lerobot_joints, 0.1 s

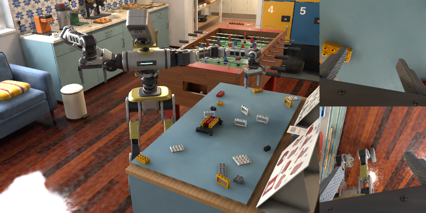R joints -19 134 39 102 -47 92 -144, 377 -273 1141, 0 0 -100, 0 -100 0, 110. L joints 99 134 -91 87 -96 95 -26, 42 672 914, 1 0 -100, 36 -93 1, 88. Torso joints 375. Base. Camera 1922 65 1743, -89 0 -45, 3 100 -5
{"right_j1.pos": -19.1, "right_j2.pos": 133.7, "right_j3.pos": 39.5, "right_j4.pos": 102.5, "right_j5.pos": -47.5, "right_j6.pos": 92.0, "right_j7.pos": -144.1, "right_grip.pos": 100, "left_j1.pos": 99.1, "left_j2.pos": 134.0, "left_j3.pos": -90.8, "left_j4.pos": 87.3, "left_j5.pos": -96.1, "left_j6.pos": 95.3, "left_j7.pos": -26.1, "left_grip.pos": 80, "t1.pos": 374.7, "forward.pos": 0.0, "left.pos": 0.0, "turn_left.pos": 0.0}

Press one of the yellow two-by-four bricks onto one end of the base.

{"right_j1.pos": -19.1, "right_j2.pos": 133.8, "right_j3.pos": 39.6, "right_j4.pos": 102.2, "right_j5.pos": -47.3, "right_j6.pos": 92.3, "right_j7.pos": -144.2, "right_grip.pos": 100, "left_j1.pos": 98.4, "left_j2.pos": 131.5, "left_j3.pos": -91.0, "left_j4.pos": 73.1, "left_j5.pos": -97.1, "left_j6.pos": 93.3, "left_j7.pos": -41.7, "left_grip.pos": 80, "t1.pos": 373.0, "forward.pos": 0.0, "left.pos": 0.0, "turn_left.pos": 0.0}
